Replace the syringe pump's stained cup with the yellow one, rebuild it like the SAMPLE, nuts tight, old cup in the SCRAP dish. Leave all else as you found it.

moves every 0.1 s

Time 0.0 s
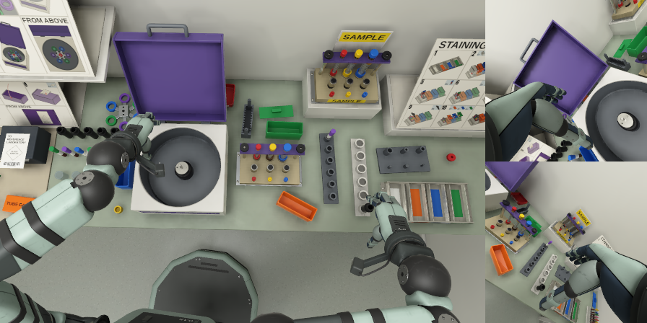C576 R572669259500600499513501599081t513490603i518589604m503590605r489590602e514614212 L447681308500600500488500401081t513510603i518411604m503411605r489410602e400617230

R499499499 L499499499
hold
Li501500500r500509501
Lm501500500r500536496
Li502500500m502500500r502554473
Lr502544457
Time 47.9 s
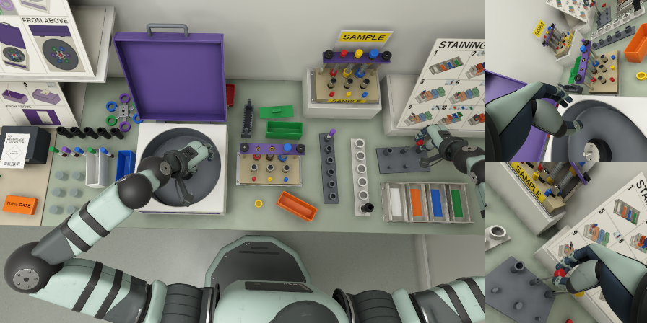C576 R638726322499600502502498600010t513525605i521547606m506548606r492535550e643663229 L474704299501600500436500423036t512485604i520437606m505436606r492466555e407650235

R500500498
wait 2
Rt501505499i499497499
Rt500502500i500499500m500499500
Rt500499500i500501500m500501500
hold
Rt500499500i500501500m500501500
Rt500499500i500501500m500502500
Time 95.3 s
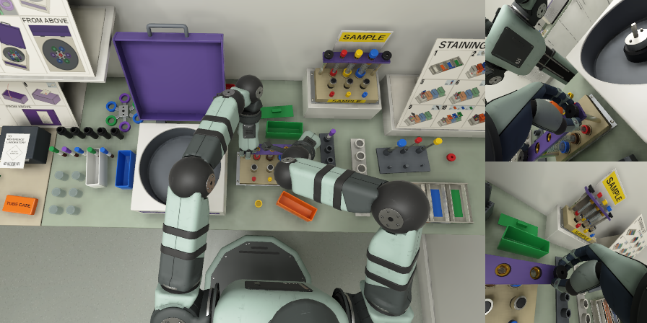C576 R546721315500600499560501580022t512521605i520556606m505556606r491534555e570633261 L504721316499600500493500600024t512481605i520445606m505445605r492466555e477652277

R500499498500493500500t501512496i499495498m500495497r500500497 L500499499501493500500t501495499i500503499m500501499
R500499498500486500500t501514496i499493498m500493497 L500499499500486500500t501489498i499506499m500503498r500500498
R500499499500471501500 L500500499500471500500t501488498m500504498
R500499499500456501500r500500498 L500499498501456500500i499506498m500505498r500500497
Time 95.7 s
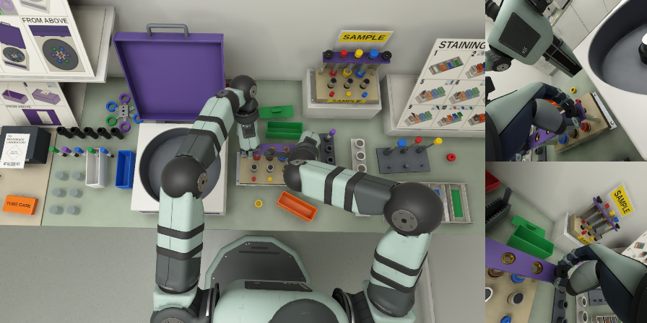C576 R546721315500600498539502592020t513523604i520556605m505556605r491534552e578631260 L504721316499600500470500595021t512479605i520445606m505445605r492466554e472650276

R500499499501447501500r500500498e564506492 L501499498501447500500t502489497i499507498m500506498
R499499499501445501500r500500498 L501499498501445500500t502488497r500500498
R499499499501445501500 L500499498501445500500t503487497r500500498e448491485
R499498499501444501500r500501498 L500499498501445500500r500500498
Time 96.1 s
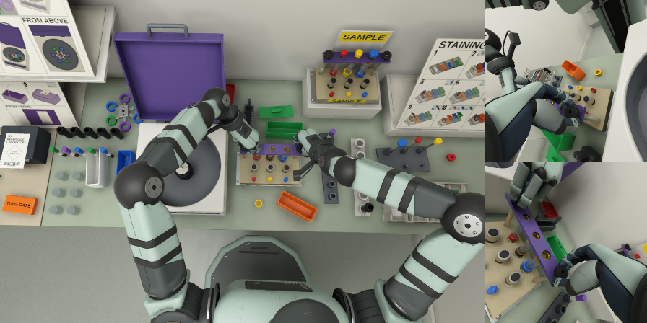C576 R547721315499600498461501592020t513523604i520556605m505556605r491534550e604636256 L504721316498600500410499543021t511480605i520447605m506446605r492466551e451644271

R499498499501443500500 L500499498501445500500t503484496r500500498
R499499499502443500500 L500499499501445500500m499506498r500500498
R499499499502444501500r500501498 L500499498501445500500t504484496r500500498
R499499498501444501500 L500499498501444500500i499506498r500499498
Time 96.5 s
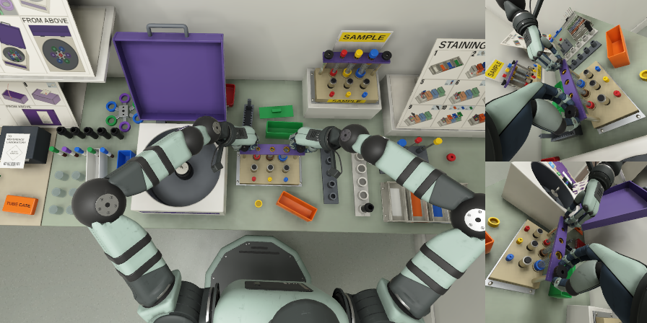C576 R546721315500600499406500533020t513523604i520556605m505555605r491535548e610642258 L504721316498600500407498463020t511478604i520447605m505445605r492466549e437641262

R499499498501444500500 L500500499501444500500e509488495
R500500498501444500500 L500500499501445500500
R500500498500445500500 L500500498501445501500
R500500498500446500500 L500500498500446501500i499508498m500509497r500499499
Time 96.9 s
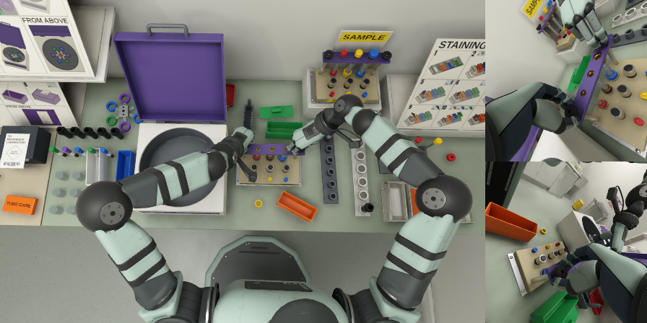C576 R546721315499600499412499452020t513523604i520556605m505555605r491536547e595646268 L504721316499600500465500406020t512477604i520445605m505444606r492465548e446634261

R500500497500446500500 L500500498500446501500
R500500497500445500500 L500500498501445501500e568498508
R500500497500451500500 L500500498501450501500
R500500497500462499500 L501500498500460501500
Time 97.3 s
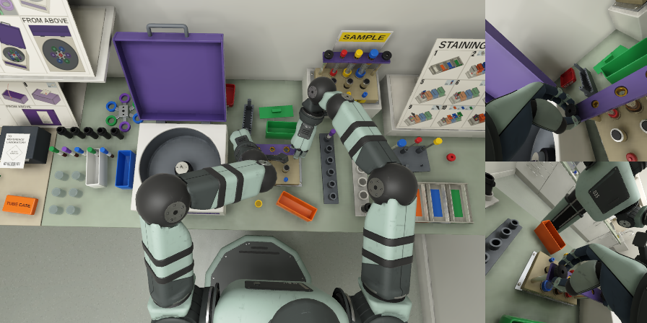C576 R546721315499600499472499404020t513523604i520556605m505555605r491536547e575652274 L504721316499600500540501408020t513477604i521445606m505445606r492464547e472631263

R501500497500476499500 L501500498500475501500e532506501
R501500498500490500500 L501500498500490500500
L500500498500498500500t501487496
hold
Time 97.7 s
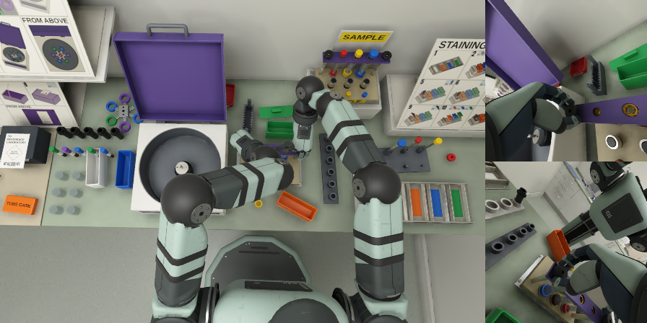C576 R546721315499600499494499400020t513523604i520556605m505555605r491536547e570653274 L504721316499600500560501420020t513477604i521445606m505445606r492464547e480632263

Rt499512497 Lt501488497m500508497
R500499498500505500500t500506498i500497499m500497499 L501500498500504500500t500494499i499504499m500504499
R501499498500512500500t501500500i500501500m500499500 L501500498500511500500t500499500i500499500m500499500
R501499498500526500500t501500500m500501500 L500500498499526500500t500501500
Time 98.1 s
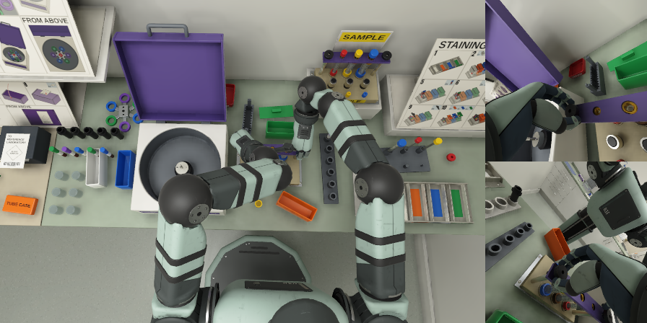C576 R546721315499600499485499401021t512522604i520556605m506556605r491536547e572653274 L504721316499600501554501416021t513478605i521445606m505444606r492464547e478632263

R500499498500542499500t501500500 L501500498499543500500i500499500
R500499498500552499500t501500500i500501500m500501500 L501500498499552500500t500501500m500499500
R499499499500554500500t501499500i500502500m500501500 L500499498499554499500t500501500i500499500
R500498499500553501500t501497500i500503500m500503500e549492484 L501499498499554499500t500505500i500495500m500495500r500500501
